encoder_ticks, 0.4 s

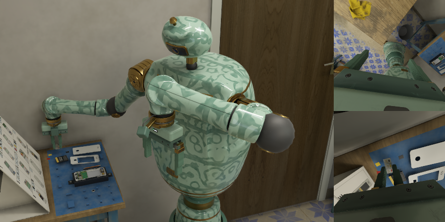R joints -5 42 43 74 76 -116 117, 237 -676 50, 0 -1 -100, -85 52 -1, 18. L joints 125 47 -91 118 -104 121 -148, 368 183 436, 0 0 -100, 0 -100 0, 110. Torso joints 356. Base. Camera 1017 880 1074, -62 -64 -45, -72 69 -1
1989,2523,2539,2886,2915,727,3383,18,3476,2579,1011,3396,868,3426,364,110,356,0,0,2048

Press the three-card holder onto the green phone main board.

1910,2444,2510,3155,3016,586,3614,15,3476,2580,1011,3396,868,3426,365,110,356,0,0,2048
